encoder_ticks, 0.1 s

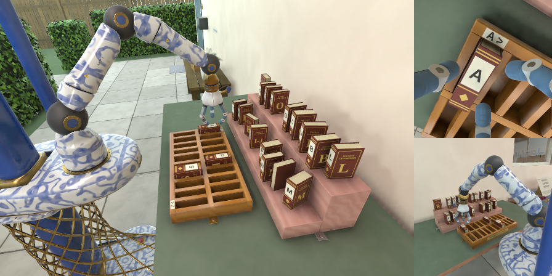R joints -34 39 -22 91 25 52 94, 549 191 965, 2 11 -99, -3 -99 -11, 53, tips 0 -35 146, 29 17 146, -30 17 146. Torso joints 579. Base. Camera 430 -666 1430, 8 83 -55, 99 -14 -7
1664,2492,1802,3080,2328,2638,3112,53,0,-35,146,29,17,146,-30,17,146,579,0,0,2048

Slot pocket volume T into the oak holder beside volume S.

1576,2402,1765,3224,2308,2413,3151,53,0,-35,146,30,17,146,-30,17,146,579,0,0,2048
